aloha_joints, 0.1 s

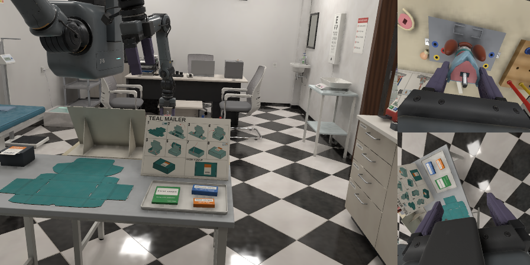R joints 5 126 14 124 -66 42 140, 374 -359 581, 12 19 -97, 2 -98 -19, 94. L joints -25 108 -65 94 1 13 18, 98 685 157, 0 -1 -100, 98 18 0, 59. Torso joints 621. Base. Camera 755 -1279 681, -22 93 -28, 97 24 4
[-0.429, 1.891, -1.133, 1.636, 0.016, 0.233, 0.322, 0.63, 0.081, 2.192, 0.239, 2.157, -1.151, 0.736, 2.439, 1.00, 0.621, 0.000, 0.000, 0.000]

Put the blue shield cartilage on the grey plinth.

[-0.438, 1.837, -1.102, 1.593, -0.016, 0.221, 0.300, 0.52, 0.081, 2.191, 0.240, 2.159, -1.150, 0.735, 2.442, 1.00, 0.622, 0.000, 0.000, 0.000]
